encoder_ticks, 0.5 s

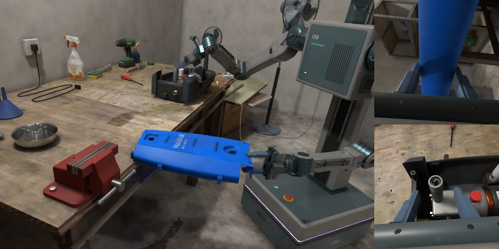R joints 14 53 117 14 -98 59, 548 -572 768, 48 -59 -65, -77 -63 0, 56. L joints -12 -6 108 74 -14 12, 572 161 606, 97 -21 7, 6 -2 -100, 51. Torso joints 476. Camera 1095 790 1087, -37 -83 -41, -92 38 8
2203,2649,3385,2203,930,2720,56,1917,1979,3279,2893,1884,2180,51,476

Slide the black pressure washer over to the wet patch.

2222,2647,3317,2204,982,2693,56,1916,1978,3279,2895,1886,2172,41,476
